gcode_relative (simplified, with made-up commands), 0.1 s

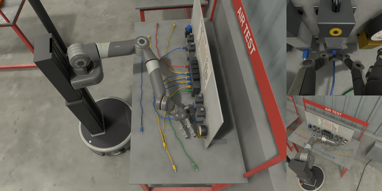R 659 -421 66, 63 -18 -76, -27 -96 0, 6, tips 0 -16 175, 30 126 156, 0 13 177, -30 124 157. Base. Camera 342 -923 1368, 3 50 -87, 97 -21 -8

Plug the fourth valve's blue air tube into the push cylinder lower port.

G91 G1 X0.6 Y0.2 Z0.8 A0.0 B0.0 C0.0 S0.0
M100 (thumb) 0.0 -14.0 6.0
M100 (middle) 0.0 23.0 11.0
M100 (ring) 0.0 -1.5 2.5
